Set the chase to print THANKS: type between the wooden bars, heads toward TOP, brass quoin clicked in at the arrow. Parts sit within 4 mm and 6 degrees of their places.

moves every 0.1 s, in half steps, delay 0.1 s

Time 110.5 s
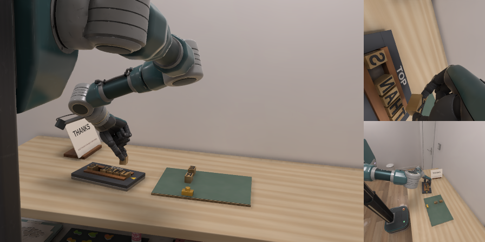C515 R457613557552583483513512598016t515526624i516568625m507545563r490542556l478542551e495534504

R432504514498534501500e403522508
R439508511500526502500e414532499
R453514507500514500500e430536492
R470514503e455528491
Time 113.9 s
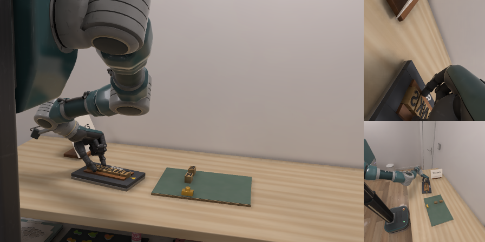C515 R439623559550584479538500592023t515521624i515572625m507545563r490543556l478542551e469552500

R499496498t501499500
R500480498
R505462497500498500500m500500502r500499501l500499501
R522456487500488500500m500499505r500500503
R539462477500478500500i500501500m500498507r500499504l501498505
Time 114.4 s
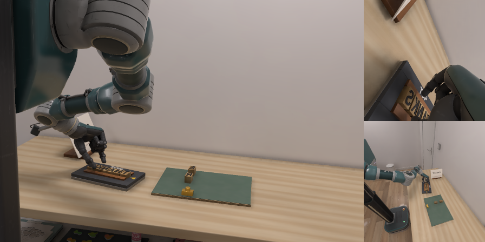C515 R440619559550584480538500593024t515520624i515572625m507545564r490543556l478542551e471551501

R550474474500470498500m500499507r500497504l501499504
R548486475500464500500m500500506r500498506l501498504
R544494474498462500500l501498503e590480486
R544498474498462500500l500499503e585478483
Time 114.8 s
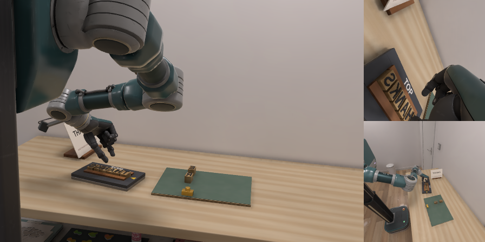C515 R449613555553584491518499598023t515520624i515573625m507543572r490540562l479539556e490548499

R544498474500462500500r500500502l500500502e582478478
R544500472500464500500e582478471
R544500474500464500500l500501501e578476468
R545500476500462500500e577472464
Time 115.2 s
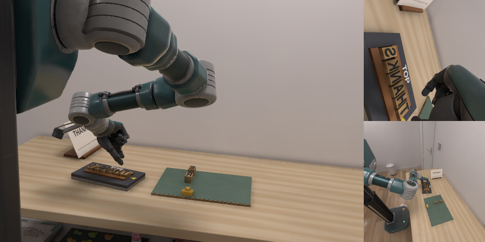C515 R458613550553584506490500600024t515520624i515573625m507543574r490540565l479538558e508543495

R546500475498462500500
R546500475500462500500
R546500475500462500500
R546500475500462500500
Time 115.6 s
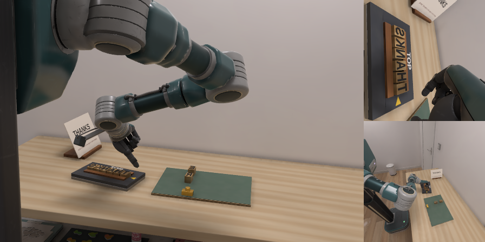C515 R468613546550584520463500593024t515520624i515573625m507543574r490540566l479539559e524538486

R546500475500464500500
R546500475500464500500e555462446
R546500475498462500500
R545498476498462500500
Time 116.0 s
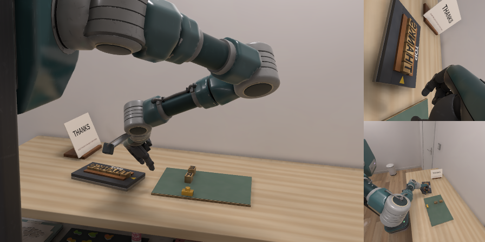C515 R478613541543584533439500580024t515520624i515573625m507543574r490540566l479539559e537531475

R548500475500462500500
R548500475500462500500
R548500475500462500500
R547500477500462500500
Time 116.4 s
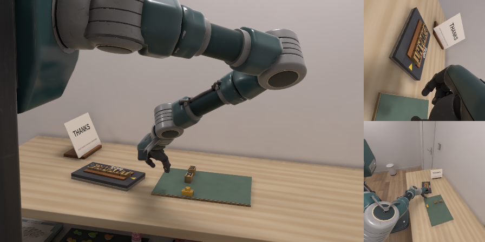C515 R488613536532584543420500560024t515520624i515573625m507543574r490540566l479539559e546523463

R547500477498462500500
R547500477498464500500
R547500477500466500500
R547504477500470500500
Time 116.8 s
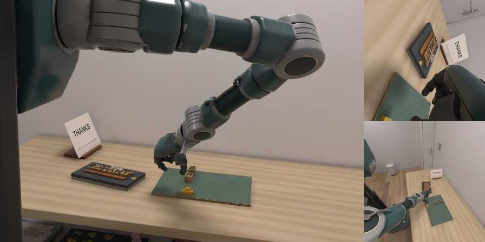C515 R498613532519584550406500535024t515520624i515573625m507543574r490540566l479539559e550516455

R543508478498480500500
R534510482498490500500
R517506490500496500500
R505502495500498500500
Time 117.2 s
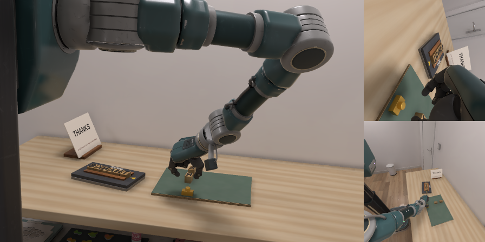C515 R507614528511585552402500520024t515520624i515573625m507543574r490540566l479539559e552513451

hold
hold
R496498499
R496498499
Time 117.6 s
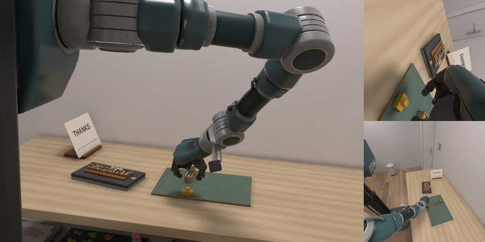C515 R508615527510585552402500519024t515520624i515573625m507543574r490540566l479539559e552513450

hold
R494498500
hold
R496498499
hold
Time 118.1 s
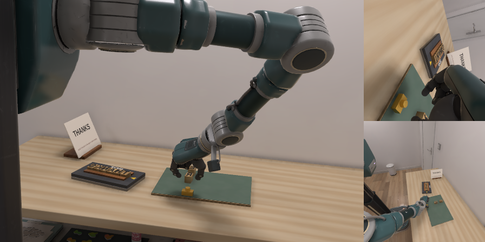C515 R507615528510585552402500519024t515520624i515573625m507543574r490540566l479539559e552513451

hold
R499512498t500504500i500496500
R499526496500502500500
R497532495t500504500i500496500
R499528498t499503500i499496500
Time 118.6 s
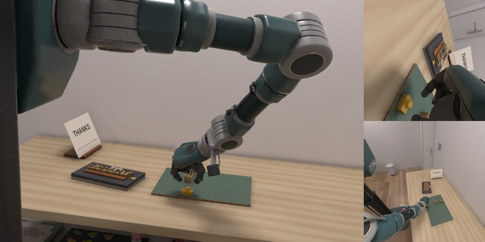C515 R507618527511585552402500520019t516523624i516570625m507543574r490540566l479539559e552516450

R496524499t499503500i499496500
R499518498t500503500
R497508497t501500500i500499500
Rt500504499i501494499m500500499r500500499l500500499
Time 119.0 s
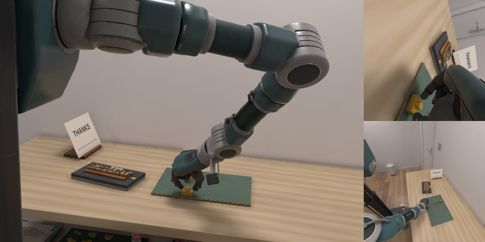C515 R507623527511585552402500520014t515526624i515566625m507543574r490540566l479539559e551521451

Rt500501500i500499500m500500501r500500501l500500501
Rt500501500i501498500m500500501r499500500l501500500
Rt501505499i501495498m500500499r500500499l501500499
Rt500499500i500499500m499500500r500501500l501500500
Rt500503499i500497499m500500499r500500499
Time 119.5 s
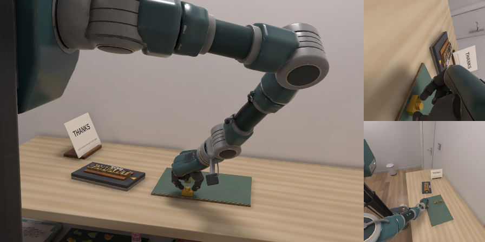C515 R507623527511585552402500520010t515529624i516563625m507543574r490540566l479539559e551521451

R500500498t500506499i500495499m500500497r500500497l500500498
Rt499499501i499503501m500500501r500500501l500500501
Ri499505501l500500501
Rt500496501i499506501r500500502
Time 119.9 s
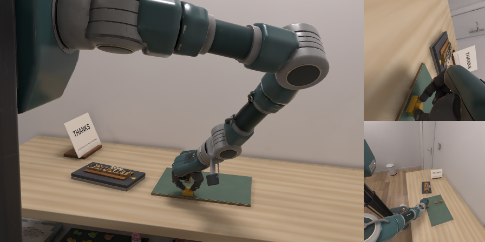C515 R507623527511585552402500520006t515532623i516561625m506543572r490540564l479539558e551521450

Ri500502500
Rt500505500i500496500
hold
Ri500495500
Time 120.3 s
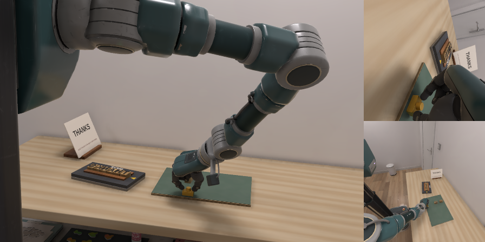C515 R507623527511585552402500520008t515530624i515563625m506543574r490540566l479539560e551521451

R498498500t500504500i500495500
Rt500499500i500495500
Rt500502499i500497499
Rt501506498i501494498m500500498r500500498l500500499
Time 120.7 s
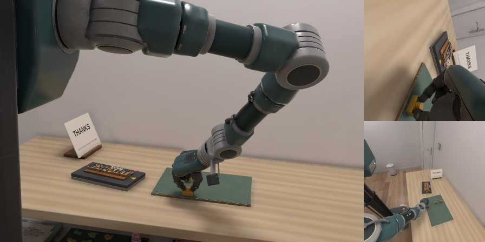C515 R507623527511585552402500520005t515532625i515560626m506543574r490540566l479539560e551521451

Rt501510498i501492497m500500497r500500497l500500497
Rm500500497l501500497
Rt501509497m500500497r500500497
Rt501509497m500500497r500500497l501501498
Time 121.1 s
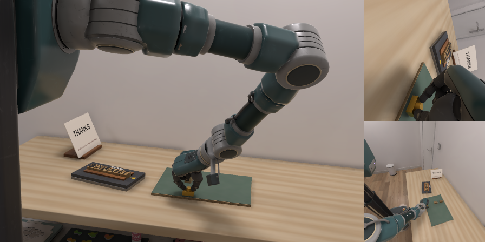C515 R507623527511585552402500520005t515532625i515560626m506544571r490540563l479539557e551521451

Rm500500497l500500498
Rm500500497r500500497l500500498
R497488497m500500497l500500498
R499468498m500500497r500501497l500501498
R491454504500506500500
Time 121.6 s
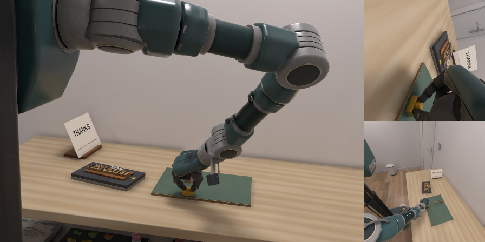C515 R507623527511585552402500520005t515532624i515560626m506544568r491540560l479540554e551520450

R477454511499516498500m500500497l500501498
R465466514499526498500r499501498
R463480515499534496500
R464490513499536496500m500501498r499501499l500501499
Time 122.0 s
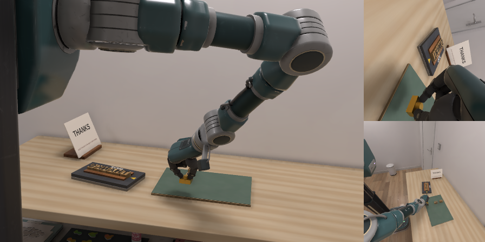C515 R504614529517585550405501530005t515532624i515560626m507544564r490541557l479541552e551514452

R464494513499538496500
R465496514499538496500e486524531
R465496514499538496500r500502499e481520541
R467496516499538496500
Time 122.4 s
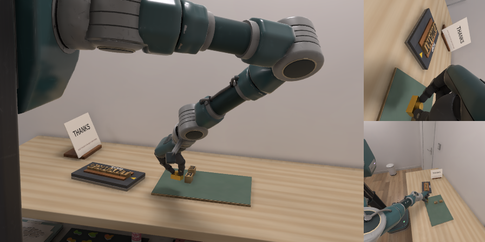C515 R498613532531585543415504552005t515532624i515560626m507545562r490542556l478542551e549519457

R467496516499538498500
R467498514497538497500
R467498514497538497500
R465498516497538495500
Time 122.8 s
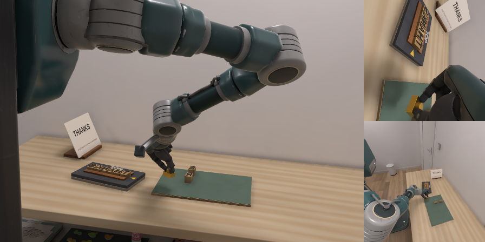C515 R492613535545585529435508576005t515532624i515560626m507545562r490543555l478542551e544523467

R467498516497538495500
R467498516497538497500e455520555
R469498517497538497500e454518552
R469498517497538497500e452516550
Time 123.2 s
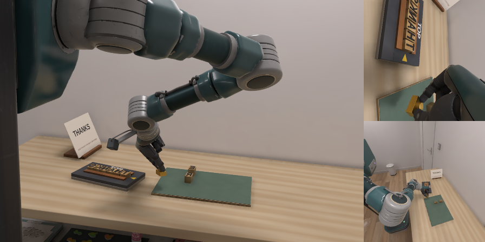C515 R486613538552584515456511589005t515532624i515560626m507545562r490543555l478542551e535528478

R469498517496538499500
R469498517496538499500
R469498515496538499500
R469500517496538499500
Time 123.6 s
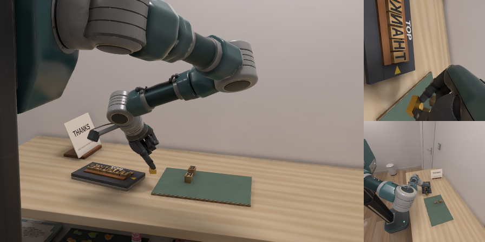C515 R481613541555584498482514597005t515532624i515560626m507545562r490543555l478542551e525532488

R469500517496536499500
R471500517496536499500e446514532
R471500515496538499500e445512529
R471500515496536501500
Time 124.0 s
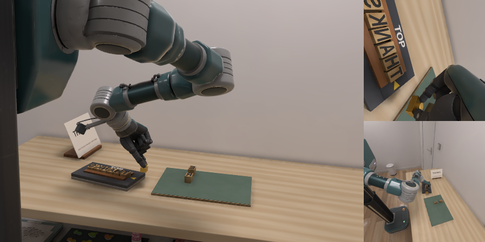C515 R474613544552583480509517598005t515532624i515560626m507545562r490543555l478542551e514537495

R472504513496532501500
R474508514498526501500
R476512512500520500500
R482512508500510500500
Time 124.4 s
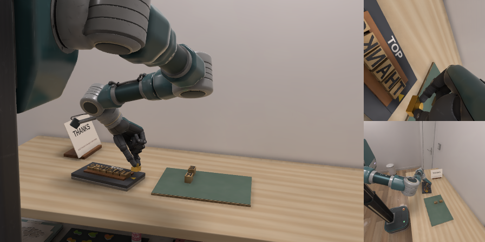C515 R468615548544582464535521591005t515532624i515560626m507545562r490543555l478542551e503540499

R489506503500504500500
hold
hold
hold
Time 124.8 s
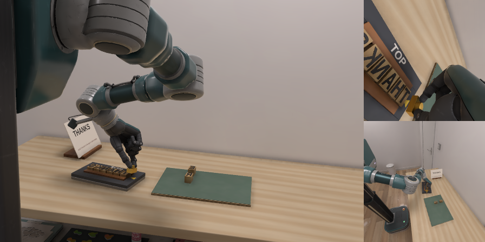C515 R466616549542582462540521589005t515532624i515560626m507545562r490543555l478542551e499542500

R500506500500498500500
R500512500498496500500
R499516498
R494514499500498500500
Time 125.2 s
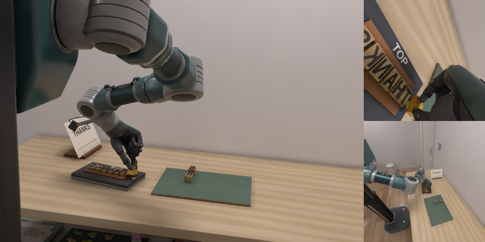C515 R466618549542582462539522590005t515532624i515560626m507545562r490543555l478542551e499542500

R489508501
R483502504
R480500505
R483500504
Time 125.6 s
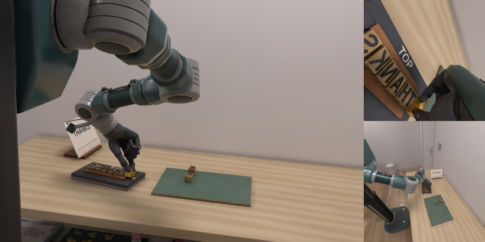C515 R464620550543582462538522590005t515532624i515560626m507545562r490543555l478542551e497543500

R486498505
R487498503
R491498504504500499500
R495500505509500498500
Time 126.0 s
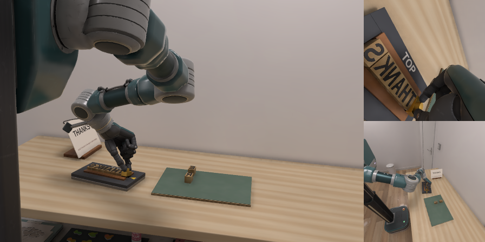C515 R461620551543582462538522590005t515532624i515560626m507545562r490543555l478542551e494544501

R496502499518500494500e498500501
R496506493525500490500
R496508491523500489500
R498510491517500492500
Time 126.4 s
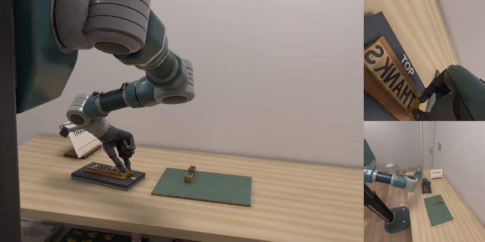C515 R461620551546584472538510592006t515532624i516559625m507545562r490543555l478542551e494544501

R497508495509500496500
R499508496
R499504498
hold
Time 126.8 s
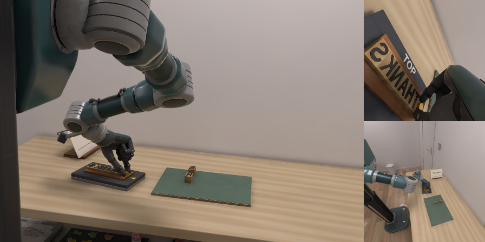C515 R461623551549585478539501592006t515532624i516559625m507545562r490543555l478542551e493546500

hold
Rt501509498i501494498m500500501r500499501l500500501
Rt500504499i500498499m500500504r500498504
Rt500499500i499504500m500499509r500498507l501498504
Rt500497500i499505500m500499507r500498508l501497507
Ri499506500r500499503
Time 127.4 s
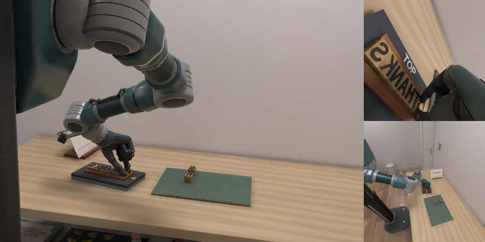C515 R461623551549584478539501592006t515532624i516560625m507544566r490541559l478541552e493546500

Rt500496500i499507501m500500502r500500502
Ri499507501m500500502r500500502l500500502
Ri499508501m499500502
Rt501496501i499508502m499500502r500500502
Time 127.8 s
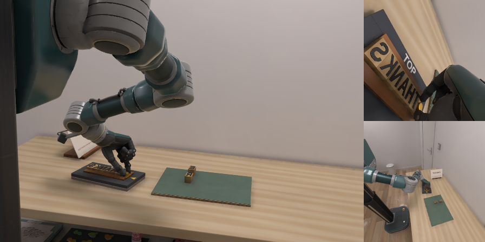C515 R461623551549584478539501592007t515531624i516561624m507544572r490540564l479539559e493546500

Ri499506501m500500502
R499496498
R499490498m500500501
R498484493t501500500i500499500
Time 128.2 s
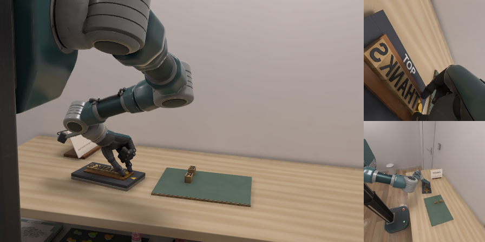C515 R461623551549584478539501592013t515527625i515567626m506544574r490540566l478539559e493546500

R494484482t500502500i501496500
R490490475
R489498477i500497500
R492506483
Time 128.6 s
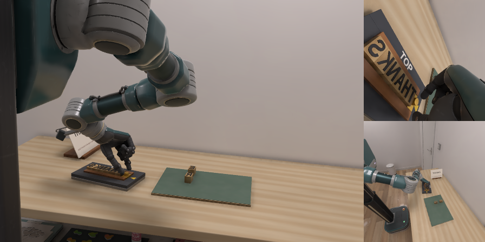C515 R460620548549585478539501592012t516528625i515566626m506544574r490540566l478539559e495545500

R494512490
R497514495
R497518495
R496520493i500498499
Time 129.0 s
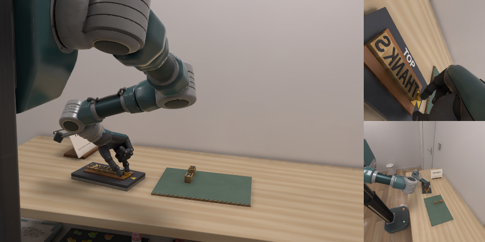C515 R460621546549584479539500592012t516529625i515566626m506544574r490540566l478539559e494546499

R496522493
R498522493
hold
Ri500498500
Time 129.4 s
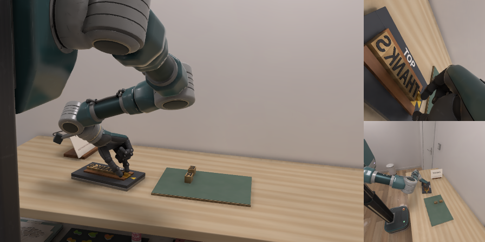C515 R460621546550584480539499592011t516529625i515565625m506544574r490540566l478539559e494547499

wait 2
R498512493t499494500i500505501e501496502
R497500495t500488500i501513501
R498482491t500487499i501517500
R501464490i501518500
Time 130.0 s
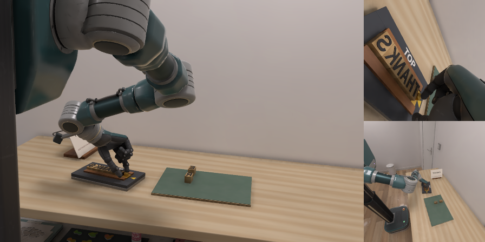C515 R459621546550584479539500592018t515523625i515567625m506544575r490540566l478539559e494546500

R500444484t500496500i500506500
R500434477i500499500
R500436477i500496500
R500444484i499497500
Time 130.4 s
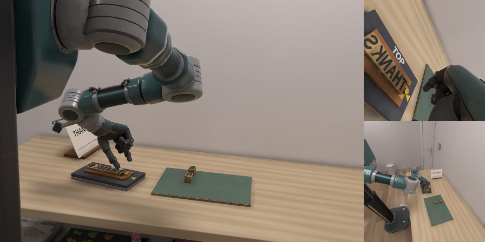C515 R460611543549585479539501592034t515515624i516582625m506544574r490540566l478539559e499542500

R499456487e511476507
R499466489
R498482493
hold
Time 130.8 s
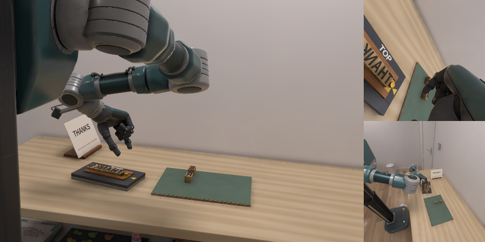C515 R460601540549585478539501592032t515515625i515579625m506544574r490540566l478539559e502537501

hold
hold
R499500498
hold
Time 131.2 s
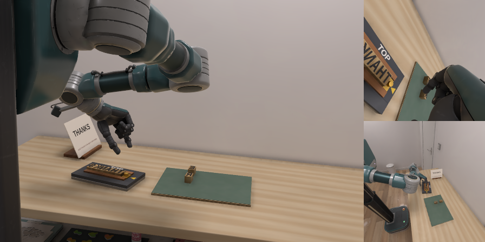C515 R460600540549585478539501592032t515515625i515579625m506544574r490540566l478539559e502537501

hold
hold
hold
hold
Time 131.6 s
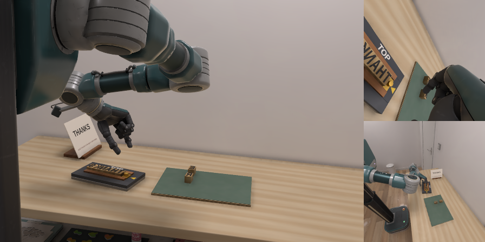C515 R460600540549585478539501592032t515515625i515579625m506544574r490540566l478539559e502537501

done
